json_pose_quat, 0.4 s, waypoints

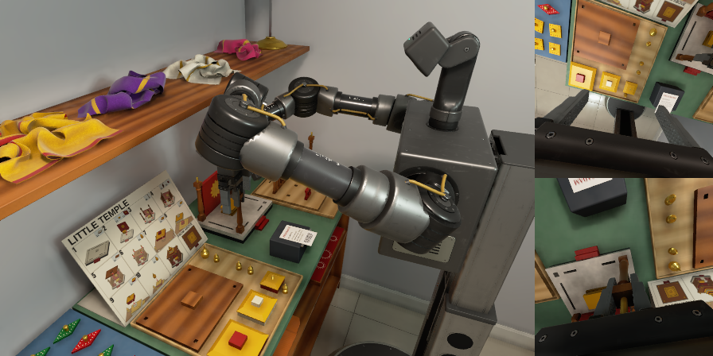R 617 -77 170, 0 0 -100, 6 100 0, 23. L 505 149 355, 0 0 -100, 0 -100 0, 110. Base. Camera 135 860 884, 32 -80 -51, -93 -37 0
{"right": {"position": [0.617, -0.077, 0.170], "rotation": [0.001, 0.030, 1.000, 0.002], "gripper": 0.023}, "left": {"position": [0.505, 0.149, 0.355], "rotation": [0.000, 1.000, 0.000, 0.000], "gripper": 0.110}, "base": [0.000, 0.000, 0.000]}

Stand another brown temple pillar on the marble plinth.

{"right": {"rotation": [0.002, 0.032, 0.999, 0.000], "gripper": 0.046}, "left": {"position": [0.506, 0.149, 0.355]}, "base": [0.000, 0.000, -0.001]}
